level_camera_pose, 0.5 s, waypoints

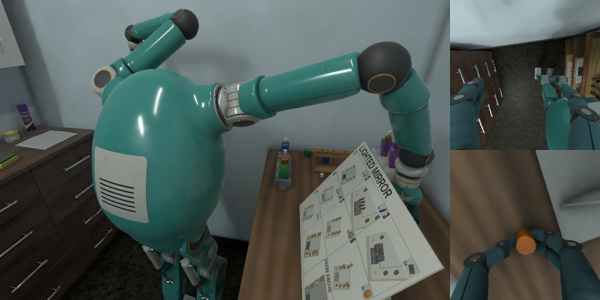R 480 530 546, 0 100 0, -82 0 57, 23, tips 0 -21 145, 12 18 146, -12 21 146. L -375 240 1103, 0 100 0, 91 0 -42, 126, tips 0 75 145, 12 -74 147, -12 -74 147. Base. Camera 559, -1 45 90, 100 3 0
R620633386500600500418500557023t500500500i500500500m500500500 L406560526500600500591500458126t500500500i500500500m500500500 B500500500

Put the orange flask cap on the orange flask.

R621624389500600500418500557008t500514495i500488496m500488496
